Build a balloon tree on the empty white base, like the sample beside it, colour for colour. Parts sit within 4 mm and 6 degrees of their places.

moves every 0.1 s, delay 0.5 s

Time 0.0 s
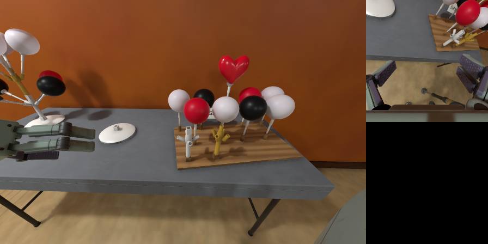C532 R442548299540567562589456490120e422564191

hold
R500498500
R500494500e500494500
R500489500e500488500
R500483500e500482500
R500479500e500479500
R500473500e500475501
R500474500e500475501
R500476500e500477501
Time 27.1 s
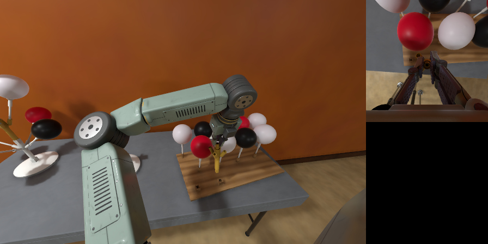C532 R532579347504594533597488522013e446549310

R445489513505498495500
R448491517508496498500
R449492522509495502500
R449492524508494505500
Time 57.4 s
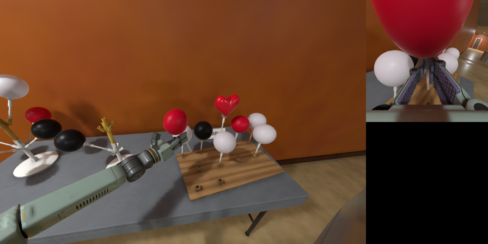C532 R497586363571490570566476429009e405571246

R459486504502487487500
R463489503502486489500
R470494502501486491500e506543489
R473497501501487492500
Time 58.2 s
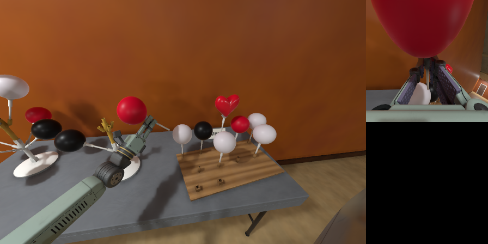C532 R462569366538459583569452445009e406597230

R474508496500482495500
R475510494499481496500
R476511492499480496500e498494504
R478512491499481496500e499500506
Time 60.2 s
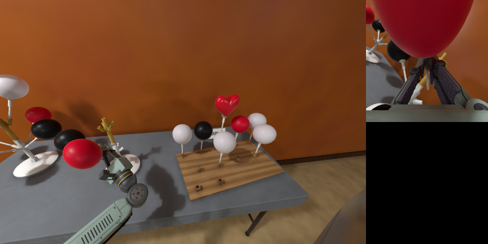C532 R415593342424463553562435544009e410615236

R499505507
hold
hold
hold
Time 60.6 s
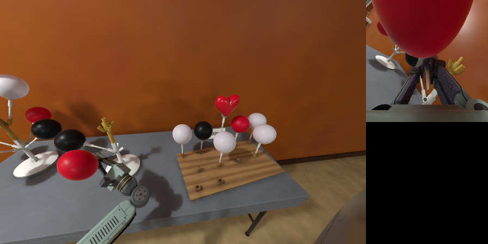C532 R411599337417463541555435553009e414623236

R501496495
R502492489
R504492485
R507495484500500501500e505507487
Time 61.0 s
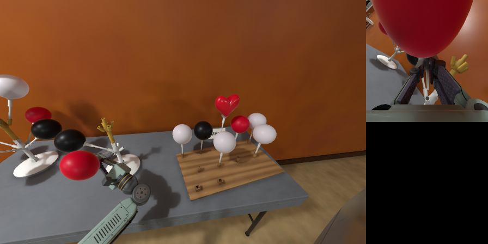C532 R410601340417463541555435552009e414624237

R511501488499501501500e510516486
R513507493499502500500e509515490
R511510500499503499500
R507512506498503499500
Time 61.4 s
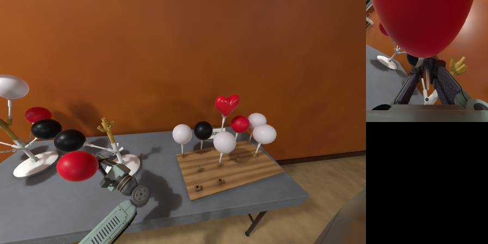C532 R411598336417463541555435552009e414623234

R503510510
R500508511
R499505507
hold
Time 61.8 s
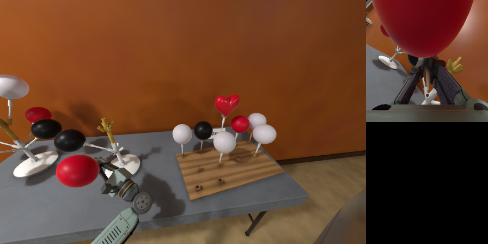C532 R416600333418464544556435552009e417628230

R500500500
hold
hold
R498499501
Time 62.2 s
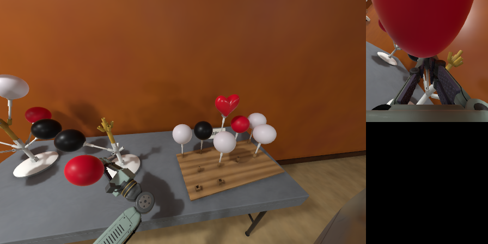C532 R417604336418465546557436552009e417629233

R496499503501499501500
R494498503
R494498503501499501500
R496499503
R498502504
R499504504
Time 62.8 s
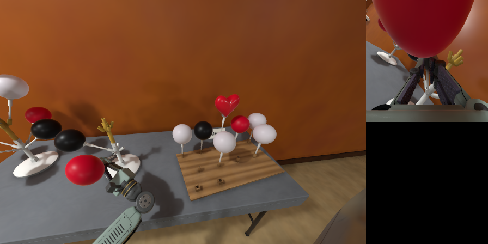C532 R416604337418465546557436552009e417629233

R500504505
R500503505
R500503505
R499503505
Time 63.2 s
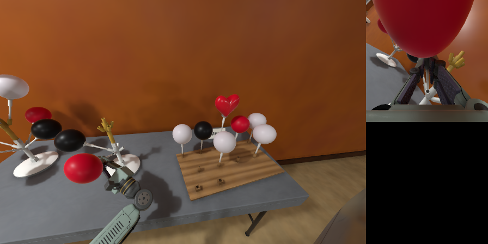C532 R414603338418463544557436552009e417629234

R499503505
R499503504
R499504504
R499503505
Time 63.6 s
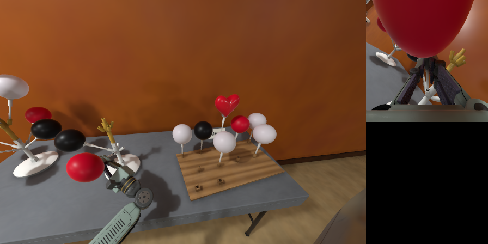C532 R414605340418463544557436552009e417630236

R500503505
R500503505
R499504505
R499504505
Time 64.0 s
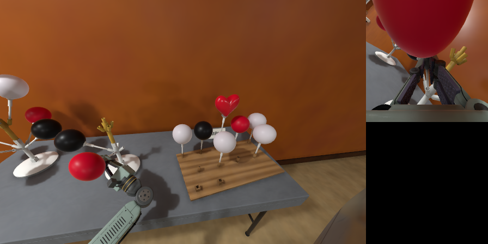C532 R413606342418463544557436552009e418630237

R500503505
R500503505
R499503505
R499503505
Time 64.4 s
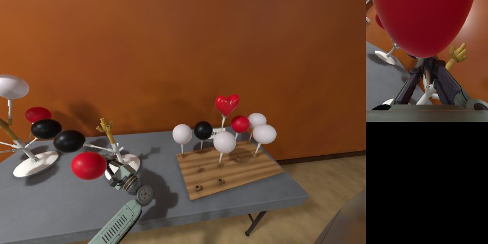C532 R413607344418463544557436552009e418631239

R500504504
R500504503
R500501500499500500500
hold
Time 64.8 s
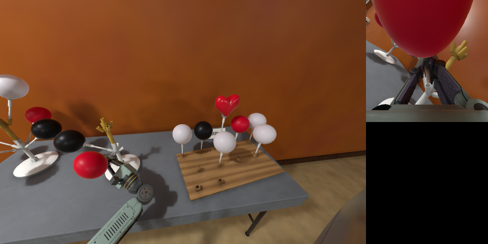C532 R413609346418463544557436552009e418632241

hold
hold
hold
hold
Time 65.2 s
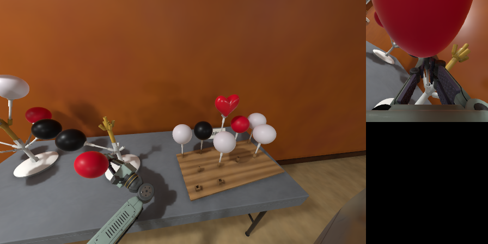C532 R413609347418462543557436551009e418632242

R500502500499500499533
hold
hold
hold
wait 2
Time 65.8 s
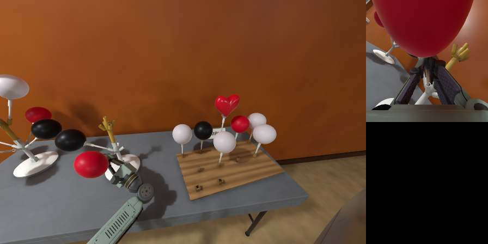C532 R413609347418462544557436551009e418632242

hold
hold
hold
hold
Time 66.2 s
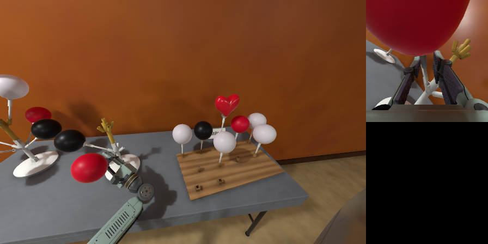C532 R413609347418463544557436552036e418632241

R507503496500500500492
R515507491
R520509488
R521510489e510514495
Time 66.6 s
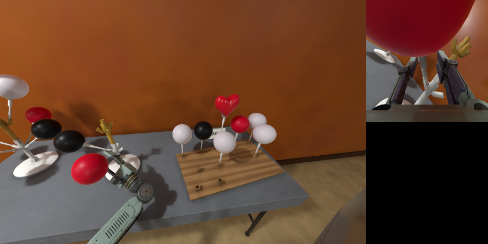C532 R413609347418463544557436552042e418632241

R520508492499502500500e511515492
R517506497497504501500e507510490
R516504501494508502500e499498489
R517503505493511502500
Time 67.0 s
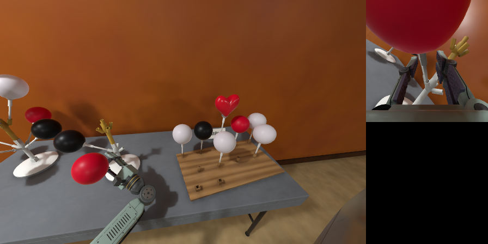C532 R417611345418463544557436552034e420634241

R518502506492513503500
R518503507491515504500
R518503507491517505500
R517503507491517505500
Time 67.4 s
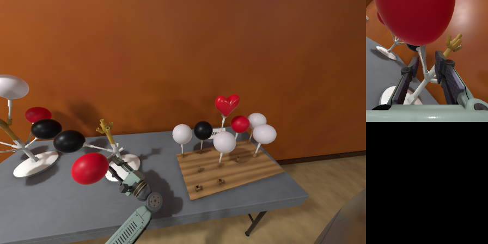C532 R425614342420464549559438551034e422637237

R516503507493517506500
R515503508495517507500
R517503508496517508500
R519504509496516509500
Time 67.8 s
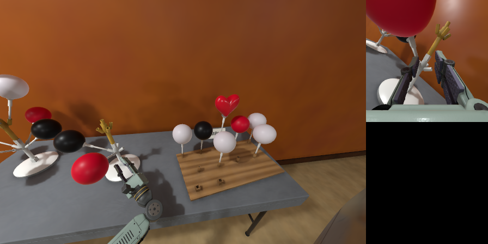C532 R433615345434468568572447545034e417628231

R523505511495516509500
R527505512494516510500
R530505513493515510500
R533506514492515510500
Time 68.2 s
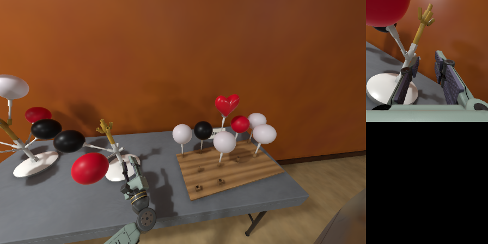C532 R439617348455470584586458530034e411615227

R536507516491514509500
R538506516490513509500e494475529
R539506516489513508500e495470533
R540507517488513508500
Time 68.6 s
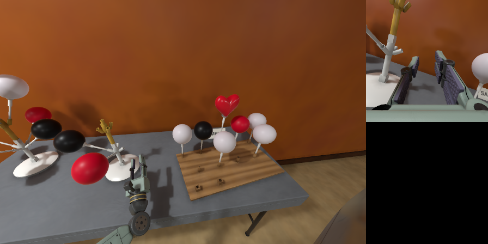C532 R450619353480472594595472512034e407604230

R540507518487512508500
R540507518487512509500
R539507518487511508500
R538507518487510507500
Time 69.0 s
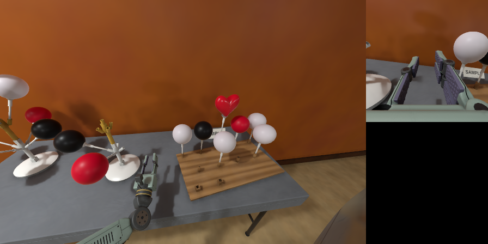C532 R465622359502484599599486495034e405593242

R533506516488508506500
R527505515490507505500
R519504513493505504500
R513503511496503502500
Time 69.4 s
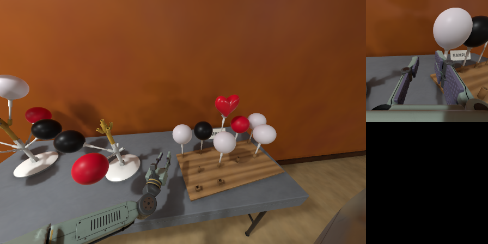C532 R482625367521504598598495479034e406580260

R507502506
hold
R499500500
hold
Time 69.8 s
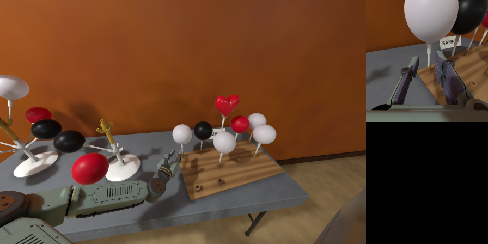C532 R495628374531521593595499469034e412568275

hold
hold
R497498495e500493496
R494497490499501501500e499489490
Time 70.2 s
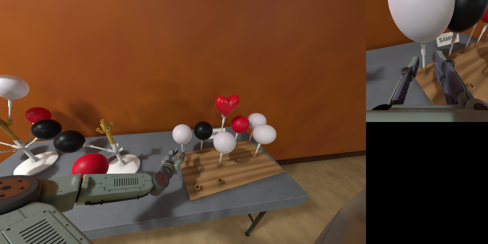C532 R497628376532523592594499467034e413567278

R493495489499501502500
R493494492
R495495501
R498497508500499500500
R501499511
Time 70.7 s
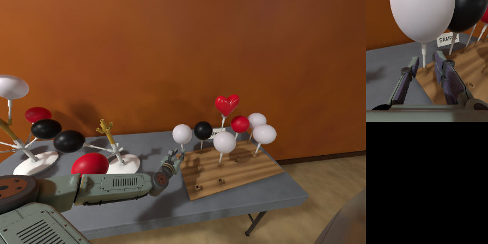C532 R496627374532524592594500467034e413564276

R502501510
R501501507
hold
hold
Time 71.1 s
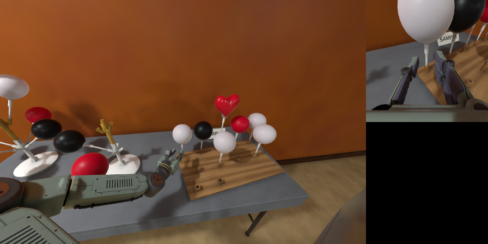C532 R494625374532525592594501467034e412561274

hold
R503502506
R505504513499499499500
R507505518
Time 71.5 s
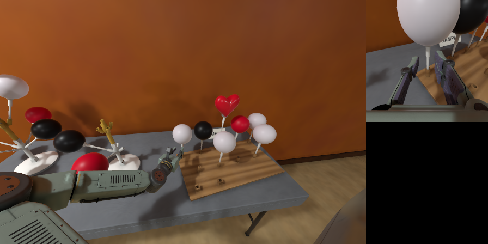C532 R494626377531525592595501467034e413562276

R507505520500500499490
R507505521
R507505520
R506504517
R504504512
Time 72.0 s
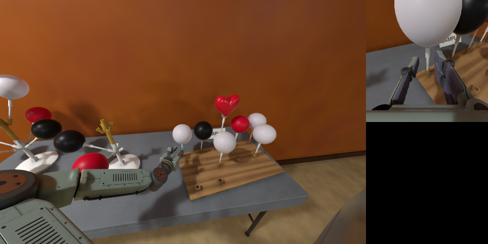C532 R496627381531525592595500468034e415563281

R502502506
hold
hold
R500500500500500500476
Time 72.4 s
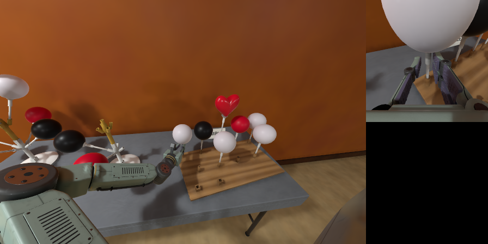C532 R499629389531525592595499468024e418567287

hold
hold
hold
hold
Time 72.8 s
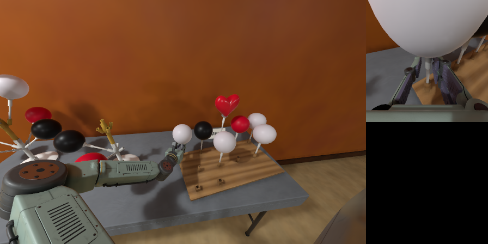C532 R500629392531525592595499468024e419567289

hold
hold
hold
hold
